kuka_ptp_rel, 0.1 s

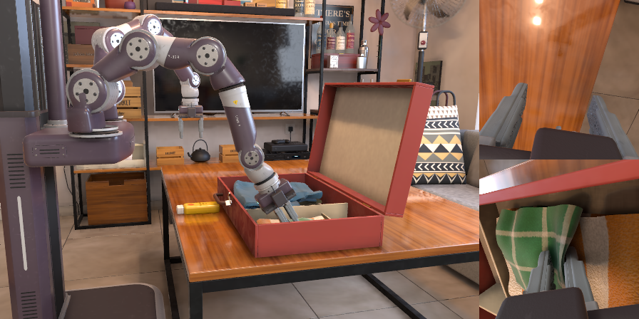R joints 12 52 31 81 0 -15 80, 561 -295 50, 50 -11 -86, -86 0 -51, 16. L joints 34 10 46 84 1 40 -125, 376 399 217, 0 -1 -100, -100 2 0, 70. Torso joints 536. Base. Camera 171 -1273 423, 24 95 -18, 97 -24 0

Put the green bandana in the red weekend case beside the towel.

R: PTP_REL {A1 -0.03, A2 -0.07, A3 -0.02, A4 0.04, A5 0.09, A6 0.05, A7 -0.07}
R: GRIP(21.2)
